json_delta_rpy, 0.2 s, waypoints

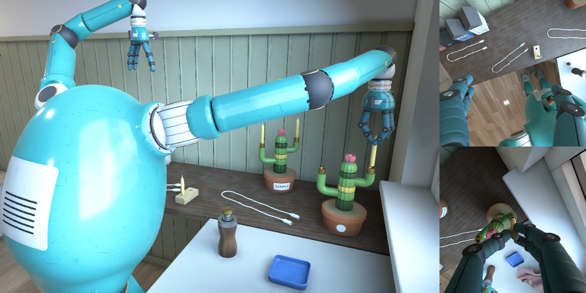R 478 -650 1056, 1 -4 -100, -43 -90 3, 2, tips 0 -11 145, 12 9 147, -12 9 147. L 400 186 1256, 0 0 -100, -28 -96 0, 126, tips 0 75 145, 12 -74 147, -12 -74 147. Base. Camera -544 -682 1319, 83 46 -30, 48 -87 -1

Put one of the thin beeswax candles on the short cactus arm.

{"right": {"position": {"x": 0.2, "y": 0.6, "z": -5.0}, "grip": 0.00, "thumb": {"thumb_x": 0.0, "thumb_y": 3.8, "thumb_z": -1.5}, "index": {"index_x": 0.0, "index_y": -2.8, "index_z": -0.8}, "middle": {"middle_x": 0.0, "middle_y": -2.8, "middle_z": -0.9}}, "left": {"position": {"x": 0.1, "y": 0.1, "z": -0.1}}, "base": {"forward": 0.1, "left": 0.1, "turn_left": 0.0}}
